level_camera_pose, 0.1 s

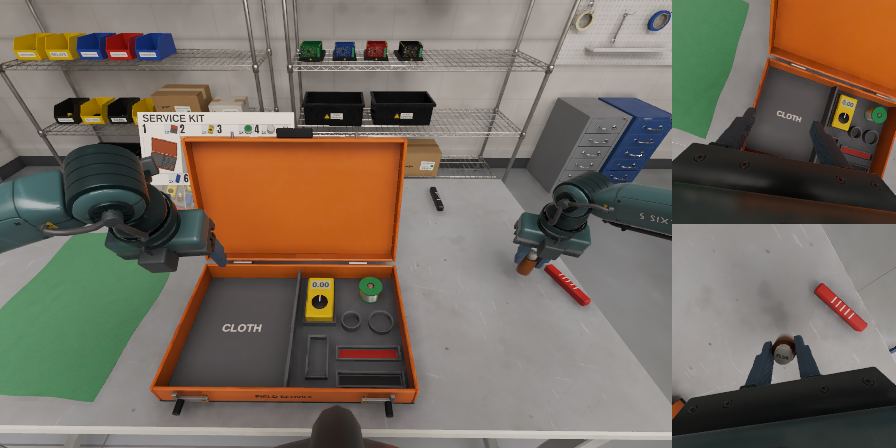R 414 480 452, 10 97 23, 93 -1 -37, 29. L -224 351 329, -3 92 40, 100 0 8, 76. Base. Head 0 40. Camera 562, 0 64 77, 100 0 0
R604620363510597523593499463029 L444588332497592540600500508076 B500500500 E500500

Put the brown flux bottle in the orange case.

R591618359506597524598500479025 E499500
